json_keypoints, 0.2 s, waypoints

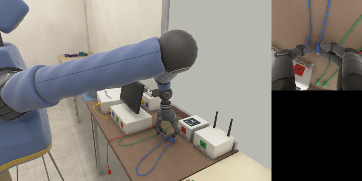R 755 -289 34, 4 -10 -99, -38 92 -11, 18, tips 0 -21 159, 15 19 160, -15 19 160. Base. Camera 159 -929 658, 48 80 -37, 86 -52 0
{"arm": {"points": [750.2, -277.4, 152.8, 762.6, -306.8, 35.6, 748.3, -271.8, 31.4], "thumb": [0.0, -21.0, 158.8], "index": [15.2, 19.5, 160.0], "middle": [-15.2, 19.4, 160.0]}, "base": [0.0, 0.0, 0.000]}

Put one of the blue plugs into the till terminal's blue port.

{"arm": {"points": [755.6, -271.6, 146.0, 768.3, -300.5, 28.7, 753.6, -266.1, 24.6], "index": [15.2, 19.8, 160.0], "middle": [-15.2, 19.8, 159.9]}}
